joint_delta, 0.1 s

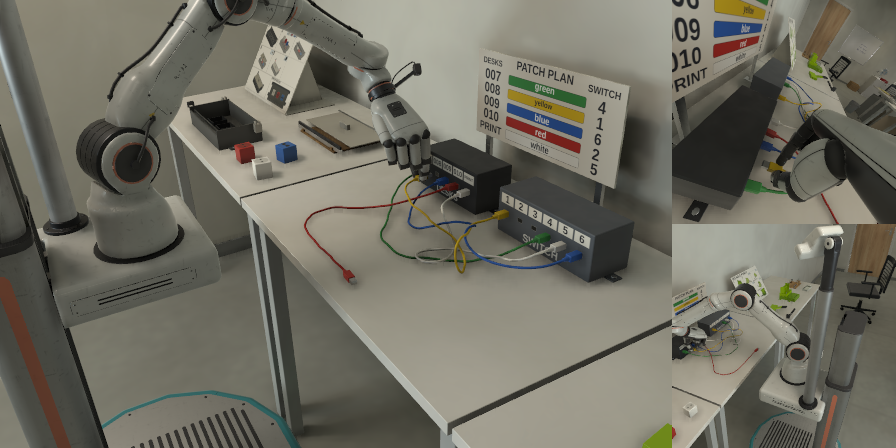R joints -15 42 81 -65 84 111, 713 23 67, 16 -4 -99, -13 -99 2, 1, tips 23 49 176, 24 79 178, 9 64 89, -15 61 79, -31 59 72. Torso joints 488. Base. Camera -31 -1128 663, 36 81 -47, 89 -44 -7

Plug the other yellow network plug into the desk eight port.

R500510487501498499499t503521493i502480492m500499500r500501500l501499501 B500500500
